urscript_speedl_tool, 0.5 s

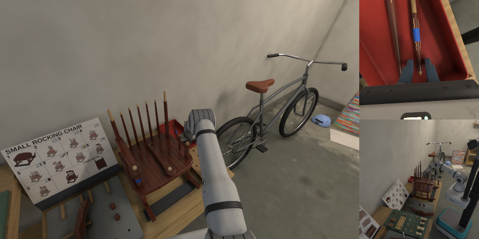R 51 886 788, -6 97 25, 97 0 25, 24. Base. Camera 907, 0 64 77, 100 0 0

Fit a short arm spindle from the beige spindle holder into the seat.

speedl(in_tool([0.019, 0.002, -0.118, 0.01, -0.01, -0.02]), a=5)
rq_move(200)
set_base([0.000, 0.000, 0.000])
